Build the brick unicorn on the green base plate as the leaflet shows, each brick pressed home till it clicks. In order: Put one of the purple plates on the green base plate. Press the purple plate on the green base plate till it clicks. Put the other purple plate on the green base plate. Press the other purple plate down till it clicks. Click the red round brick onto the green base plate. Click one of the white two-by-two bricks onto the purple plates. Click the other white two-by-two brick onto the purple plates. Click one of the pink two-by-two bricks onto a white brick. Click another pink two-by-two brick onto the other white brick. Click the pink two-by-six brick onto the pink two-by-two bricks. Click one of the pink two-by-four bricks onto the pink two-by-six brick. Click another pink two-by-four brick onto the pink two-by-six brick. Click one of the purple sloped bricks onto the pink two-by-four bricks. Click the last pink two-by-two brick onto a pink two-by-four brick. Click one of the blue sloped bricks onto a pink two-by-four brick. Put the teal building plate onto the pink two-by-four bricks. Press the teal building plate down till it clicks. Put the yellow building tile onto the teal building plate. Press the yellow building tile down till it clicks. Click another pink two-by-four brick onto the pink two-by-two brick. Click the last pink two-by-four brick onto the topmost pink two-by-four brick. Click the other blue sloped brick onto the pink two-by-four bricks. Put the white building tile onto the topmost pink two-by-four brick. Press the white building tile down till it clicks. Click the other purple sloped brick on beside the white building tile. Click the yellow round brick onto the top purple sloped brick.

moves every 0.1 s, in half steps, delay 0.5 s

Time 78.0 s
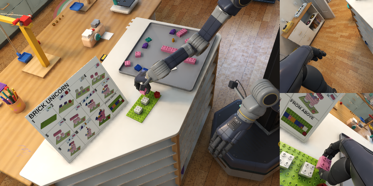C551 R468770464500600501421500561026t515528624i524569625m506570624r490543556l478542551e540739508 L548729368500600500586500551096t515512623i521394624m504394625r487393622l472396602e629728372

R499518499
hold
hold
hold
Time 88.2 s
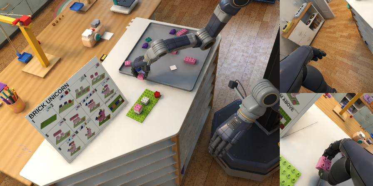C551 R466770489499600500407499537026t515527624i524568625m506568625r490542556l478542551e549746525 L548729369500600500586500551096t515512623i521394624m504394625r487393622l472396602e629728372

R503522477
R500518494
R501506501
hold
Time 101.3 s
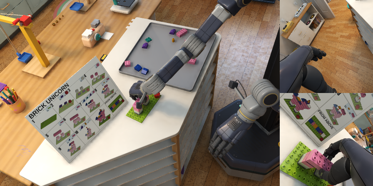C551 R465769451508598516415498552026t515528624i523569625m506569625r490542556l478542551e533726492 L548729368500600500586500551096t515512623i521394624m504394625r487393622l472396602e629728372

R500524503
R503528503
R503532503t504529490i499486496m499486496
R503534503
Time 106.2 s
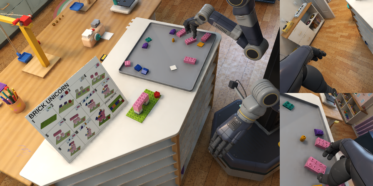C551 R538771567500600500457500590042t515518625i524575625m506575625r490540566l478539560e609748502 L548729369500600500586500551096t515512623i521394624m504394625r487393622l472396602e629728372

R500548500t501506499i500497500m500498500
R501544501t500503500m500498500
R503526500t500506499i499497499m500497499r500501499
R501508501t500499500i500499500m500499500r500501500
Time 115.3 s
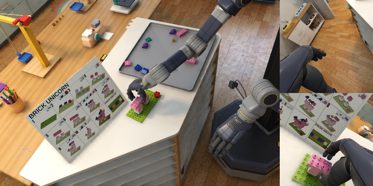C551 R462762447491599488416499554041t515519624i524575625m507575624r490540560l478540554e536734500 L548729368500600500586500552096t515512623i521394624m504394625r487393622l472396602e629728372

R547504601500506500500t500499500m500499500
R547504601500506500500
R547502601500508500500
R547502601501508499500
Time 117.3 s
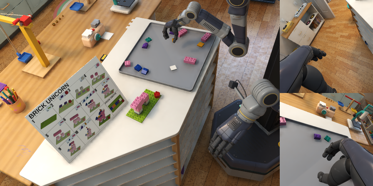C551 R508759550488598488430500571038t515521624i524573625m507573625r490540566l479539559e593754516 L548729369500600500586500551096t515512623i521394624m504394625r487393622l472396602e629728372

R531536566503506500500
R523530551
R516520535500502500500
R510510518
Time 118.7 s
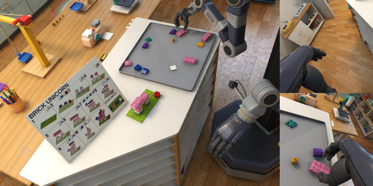C551 R524771586487598489436500577038t515521624i524573625m507573625r490540566l479539559e587755515 L548729369500600500586500551096t515512623i521394624m504394625r487393622l472396602e629728372

Rt500507499i500496500m500496500r500500498l500500499
R501502501t499497500i500500501m500500501r500500501l500500501
hold
Rt500502500i500498500m500498500r500500501
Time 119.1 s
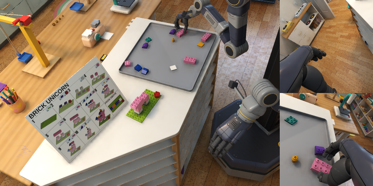C551 R524776586487598489437500577038t515521624i524573625m507573625r490540566l479539559e589754513 L548729369500600500586500551096t515512623i521394624m504394625r487393622l472396602e629728372

Rt501512498i499494498m500494498r500500498l500500498
Rt502520495i499490497m499490496r500500497
Rt500501500i500497500m500498500r500500501l501500500
Rt500508498i500494499m500495499r500500499l501500500
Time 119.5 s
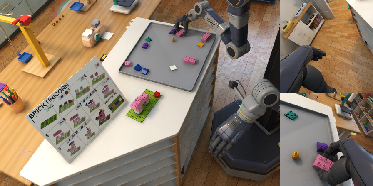C551 R524782586487598489437500577030t515526624i524571625m507571625r490540565l479539559e590754512 L548729369500600500586500551096t515512623i521394624m504394625r487393622l472396602e629728372

Rt501516496i499490498m500491498r500500497l500500498
Rt502520494i499490497m499490496r500500497l500500497
Rt502521494i499489497r500500497
Rm499490497r500500497l501501498
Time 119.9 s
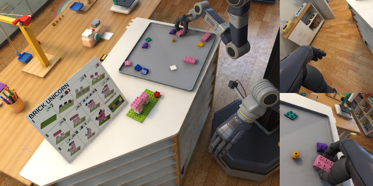C551 R524782586487599489437500577028t515527624i523569625m507569625r490540565l479539558e590754512 L548729369500600500586500551096t515512623i521394624m504394625r487393622l472396602e629728372

Rl501501498
Rr500501497l500501498
R501488501
R501466501r500501498l500500498
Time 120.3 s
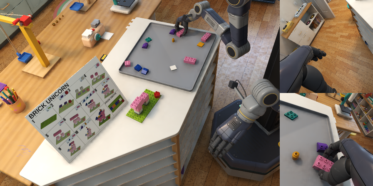C551 R524782586487599489437500577026t515526624i524568625m506568625r490540562l479539556e590754512 L548729369500600500586500551096t515512623i521394624m504394625r487393622l472396602e629728372

R500442497500498500500
R496424490500496500500
R488426469500494500500r499501499l500501499
R474442438500492500500
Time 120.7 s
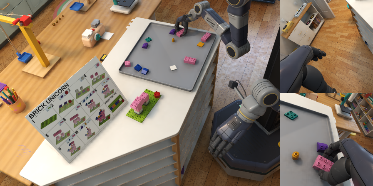C551 R524782586487599489437500577026t515526624i524568625m506568625r490540560l479540554e590754512 L548729369500600500586500551096t515512623i521394624m504394625r487393622l472396602e629728372

R465462416500494500500
R460478406500494500500r500501499
R458488403499492501500
R458494403497492500500
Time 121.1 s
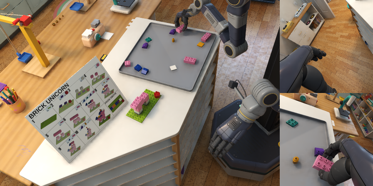C551 R523770585487599489436500577026t515526624i524568625m506568625r490541557l479540552e587754515 L548729369500600500586500551096t515512623i521394624m504394625r487393622l472396602e629728372

R459496404499494499500
R459498404500494500500
R460498403499492501500
R459498402497492500500
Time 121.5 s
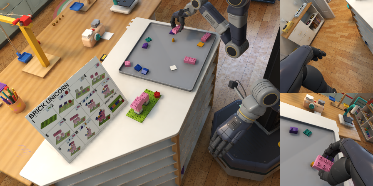C551 R516761568487599489432499573026t515526624i524568625m506568625r490542556l478541551e590754514 L548729369500600500586500552096t515512623i521394624m504394625r487393622l472396602e629728372

R458498403499492499500
R458498403500492500500
R459500404499494501500
R459500404499494501500e439498522
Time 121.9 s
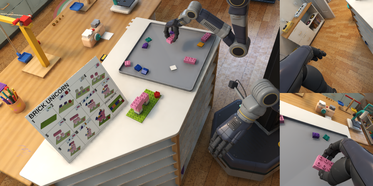C551 R507760547488599488429500570026t515526624i524568625m506568625r490543556l478541551e594754515 L548729369500600500586500551096t515512623i521394624m504394625r487393622l472396602e629728372

R459498404500492500500
R459498407500494500500
R459498402497492500500
R459498402497492500500
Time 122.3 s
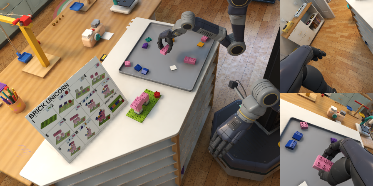C551 R498760525489599487425500566026t515526624i524568625m506568625r490543556l478541551e588755520 L548729369500600500586500551096t515512623i521394624m504394625r487393622l472396602e629728372

R458498403500492500500
R459498404500494500500
R459496404497494500500
R460494406499492501500
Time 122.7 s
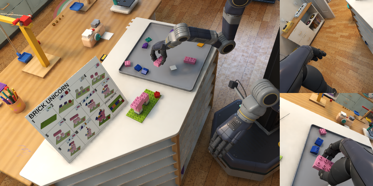C551 R488760503489599487422500562026t515526624i524568625m506568625r490543556l478541551e573754524 L548729369500600500586500551096t515512623i521394624m504394625r487393622l472396602e629728372

R465496413499492501500
R468498424
R475506445499496501500
R488518472
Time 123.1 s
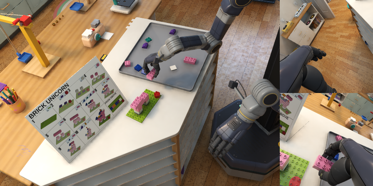C551 R479760482491599486418500558026t515526624i524568625m506568625r490543556l478541551e556749520 L548729369500600500586500551096t515512623i521394624m504394625r487393622l472396602e629728372

R498520493
R501510501
hold
hold
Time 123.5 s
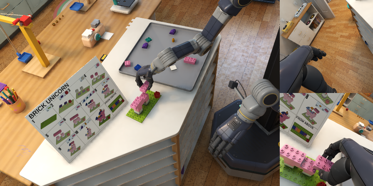C551 R471760462491599485416500554026t515526624i524568625m506568625r490543556l478541551e543742511 L548729368500600500586500551096t515512623i521394624m504394625r487393622l472396602e629728372

R500502500
R499504499501500499500
R499504499
R500504500e494494503
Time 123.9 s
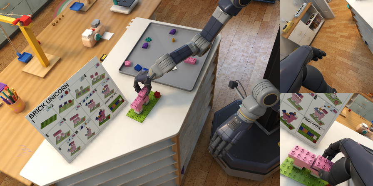C551 R469763458491598485415500553026t515526624i524568625m506568625r490543556l478541551e543741509 L548729369500600500586500551096t515512623i521394624m504394625r487393622l472396602e629728372

R501504499e494496503
R500504500
hold
hold
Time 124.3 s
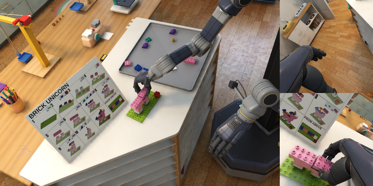C551 R469764458491599486415500553026t515526624i524568625m506568625r490543556l478541551e542741509 L548729368500600500586500551096t515512623i521394624m504394625r487393622l472396602e629728372

hold
R501502499500498500500
R500502497
hold
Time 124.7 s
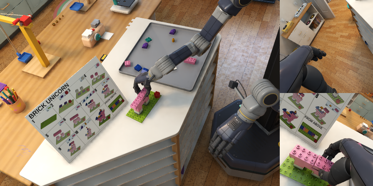C551 R468765458491599486415500553026t515526624i524568625m506568625r490543556l478541551e542741509 L548729369500600500586500551096t515512623i521394624m504394625r487393622l472396602e629728372

hold
hold
R503504500t502528490i498486497m500487495
R503508500t503530489i498485496m500486495
R501512501
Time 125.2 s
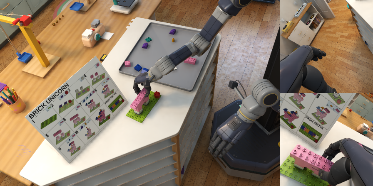C551 R468765457491599486415500552026t515526624i524568625m506568625r490543556l478541551e542741509 L548729369500600500586500551096t515512623i521394624m504394625r487393622l472396602e629728372

R501516501m500486494
R501520501
R501524501
R501526501
R503526500
hold
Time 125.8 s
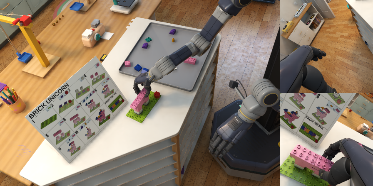C551 R468765457491599485415500552025t515527624i524568625m506568625r490543556l478541551e542741509 L548729369500600500586500551096t515512623i521394624m504394625r487393622l472396602e629728372

R501526501
hold
hold
R503512500t502522493i499488497m499489497
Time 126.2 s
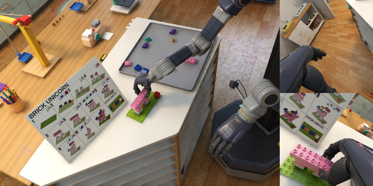C551 R468766457490598485415499553025t515527624i524567625m507567625r490543556l478541551e542741510 L548729369500600500586500551096t515512623i521394624m504394625r487393622l472396602e629728372

R503500500t501508498i500496499m500496499
R501498501t500499500i500501500m500501500
Rt500498500i500502500m500502500
R504500501t500497500i500503500m500503500
Rt500497500i500504500m500503500
hold
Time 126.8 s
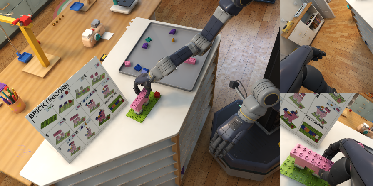C551 R468766457490598485415500553026t515527624i524568625m507568625r490543556l478541551e542741509 L548729368500600500586500552096t515512623i521394624m504394625r487393622l472396602e629728372

Rt500498500r500500501l500500501
Rr500500503
R500494503t500496500i500502500m499503500r500499503l501498505
R501476501r500498507l500499503
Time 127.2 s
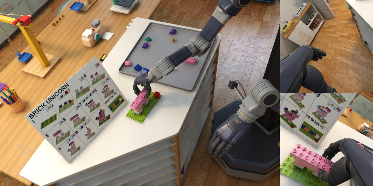C551 R468766457492599486415500552031t515524624i524570625m507570625r490543556l478541551e542741509 L548729368500600500586500551096t515512623i521394624m504394625r487393622l472396602e629728372

R502458507500502500500i500502500l501498504
R502458530500510500500m500501500r500500503l501498503
R502470558500522500500r500500502l501499503
R503488583499530501500r500500502
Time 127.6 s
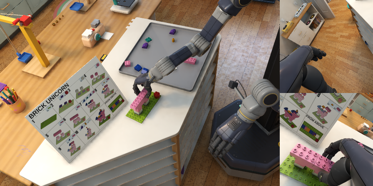C551 R468766457492599486415500552036t515521624i524573625m507572625r490542557l478541552e542741509 L548729368500600500586500552096t515512623i521394624m504394625r487393622l472396602e629728372

R503502600499534501500
R503506606500536500500l500500501e516514532
R503506603500536500500e513510530
R503504603500538500500e514510525
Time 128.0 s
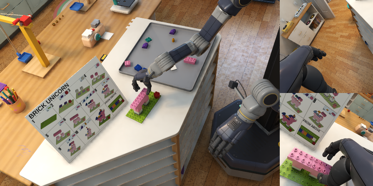C551 R468759460491599486417500555042t515518624i524575625m506575625r490541564l479539557e541740509 L548729368500600500586500551096t515512623i521394624m504394625r487393622l472396602e629728372

R503502603500536500500
R503500606501536501500
R504500605501536501500
R504502605500538500500
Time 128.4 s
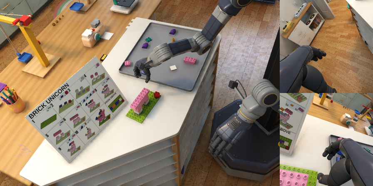C551 R469758480487598488433500574042t515518624i524576625m506575625r490541566l479539559e544743515 L548729369500600500586500551096t515512623i521394624m504394625r487393622l472396602e629728372

R503502603500538503500
R501502602501536501500
R503506603501536501500
R503510603501536501500e493494524
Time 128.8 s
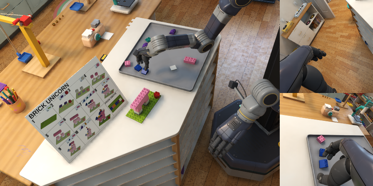C551 R469759503484598492455500589042t515518624i524576625m506575625r490541566l479538559e548745520 L548729369500600500586500551096t515512623i521394624m504394625r487393622l472396602e629728372

R503516603500536500500
R501522599500536500500
R503530592501534501500
R503534581501530501500
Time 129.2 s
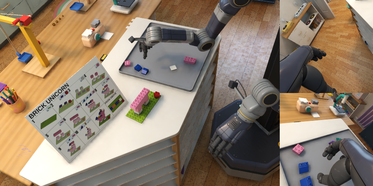C551 R469759523481598496479500598042t515518624i524576625m506575625r490541566l479538559e549746524 L548729369500600500586500551096t515512623i521394624m504394625r487393622l472396602e629728372

R502532566501526501500
R502526549501522501500
R502518535501516501500
R503510520
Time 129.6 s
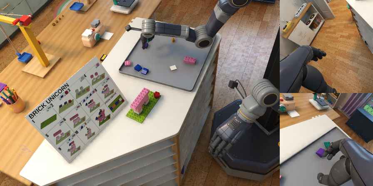C551 R469763548481598502509500600042t515518624i524576625m506575625r490541566l479538559e548745529 L548729369500600500586500551096t515512623i521394624m504394625r487393622l472396602e629728372

hold
hold
hold
hold
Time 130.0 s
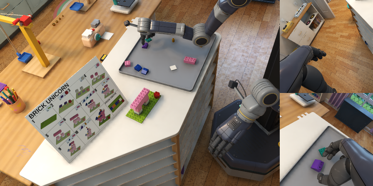C551 R469770563481598506529500596042t515518624i524576625m506575625r490541566l479538559e546743531 L548729369500600500586500551096t515512623i521394624m504394625r487393622l472396602e629728372

hold
R501498499
hold
hold
hold
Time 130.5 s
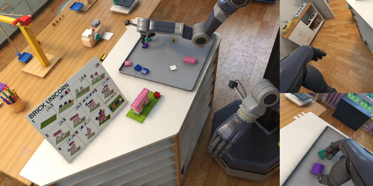C551 R469772565481598507532499595042t515518624i524576625m506575625r490541566l479538559e546743531 L548729369500600500586500551096t515512623i521394624m504394625r487393622l472396602e629728372

R503520500
R503540497t500504500i500496500m500496500
R503548497t500503500i499498500m500499500l500501500
R501542501t501510499i499495499m500496499r500500498l500501499
R501524501t500501500i500499500m500499500r500499500l500500501
R503506500t500507499i500495499m500496499r500500499l500500499
R503500500t500497501i500501501m500501501r500500501l500500501
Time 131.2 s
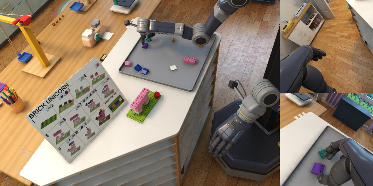C551 R469773565481598507532499595042t515518624i524576625m506575625r490541566l479538559e546743531 L548729369500600500586500551096t515512623i521394624m504394625r487393622l472396602e629728372

Rt500503500i500498500m500499500r500501500l501500500
Rt501511498i500495499m500495499r500500498l501500498
Rt502520494i499490497m500490497r500500497
Ri499490498r500500497l501500497
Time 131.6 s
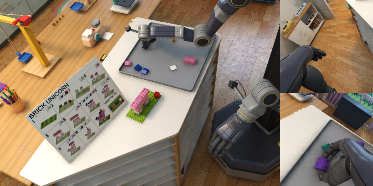C551 R469782565481598507532499595032t516525623i523571625m506572625r490540565l478539559e548744530 L548729369500600500586500551096t515512623i521394624m504394625r487393622l472396602e629728372

Rt501518495i499490498m499491497r500500497l501500497
Rr500500497
Rr500500497l500500498
Rr500501497l500500498
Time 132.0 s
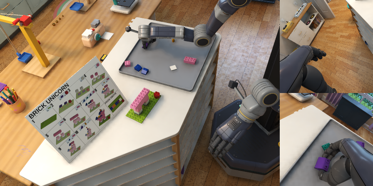C551 R469782565481598507532499595028t515526624i524570625m506570625r490541565l479539559e548745530 L548729369500600500586500551096t515512623i521394624m504394625r487393622l472396602e629728372

hold
R503494500r500501498l500501498
R503476500
R501456501499498501500
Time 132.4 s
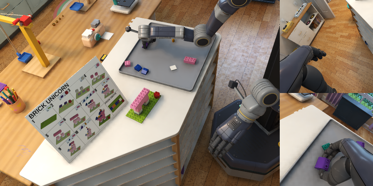C551 R469782565481598507532499595026t515528623i524569625m506569625r490540561l479539555e548745530 L548729369500600500586500551096t515512623i521394624m504394625r487393622l472396602e629728372

R500434497499488501500r499501499l500501499
R501422487500478500500e500498511
R502426460500472500500
R502436432500468500500
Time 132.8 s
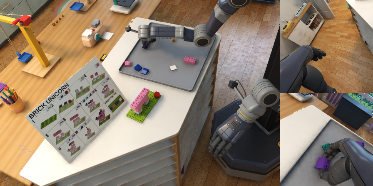C551 R469782565481598507532499595026t515528623i524569625m506569625r490541558l479539553e548745530 L548729369500600500586500551096t515512623i521394624m504394625r487393622l472396602e629728372

R500452411501466499500
R500468402501466499500
R500478400500468500500
R500486400499468501500
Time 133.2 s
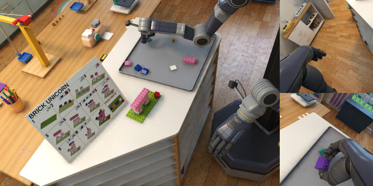C551 R469769564480598505524500597026t515528623i524569625m506569625r490542556l478541551e548744531 L548729369500600500586500551096t515512623i521394624m504394625r487393622l472396602e629728372

R500490400500468500500
R500494400500468500500e497498486
R499496398499466499500e493498487
R501498398499466499500e491498483
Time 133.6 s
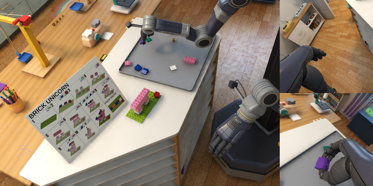C551 R469758546480598501499499600026t515528624i524569625m506569625r490542556l478541551e549745529 L548729369500600500586500552096t515512623i521394624m504394625r487393622l472396602e629728372

R501496398499468501500
R499498398499468501500
R499498398500466500500
R500498400500466500500
